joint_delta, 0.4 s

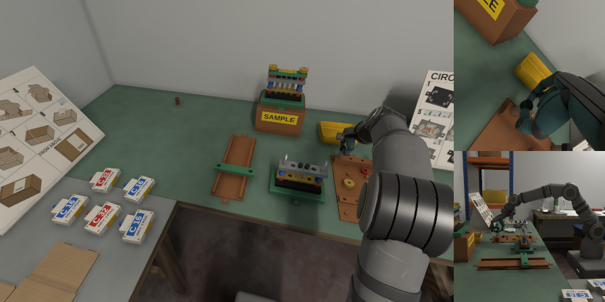R joints -3 29 -19 80 25 38 -26, 615 -75 857, 0 -1 -100, 100 0 0, 6, tips 15 25 90, 16 50 92, 5 37 55. Torso joints 368. Base. Camera 20 178 1345, 71 17 -69, 23 -97 0

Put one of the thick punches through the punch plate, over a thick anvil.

R460440474465444586567496t500502499i501497499m500500501 B500500500
